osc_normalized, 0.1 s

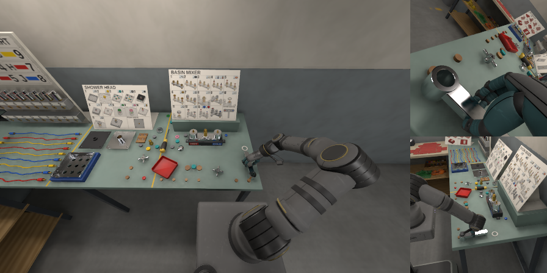R 392 -95 830, 0 0 -100, -5 100 0, 22, tips 13 22 104, 19 57 105, 4 57 104. Base. Head 0 50. Camera 17 158 1526, 64 0 -77, 0 -100 0

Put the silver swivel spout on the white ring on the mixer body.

[-0.001, -0.001, 0.028, 0.000, 0.000, 0.000, 0.82, 0.000, 0.000, 0.000, 0.000, 0.000, 0.000, 0.000, 0.000, 0.000, 0.000, 0.000, 0.000, 0.000, 0.000]
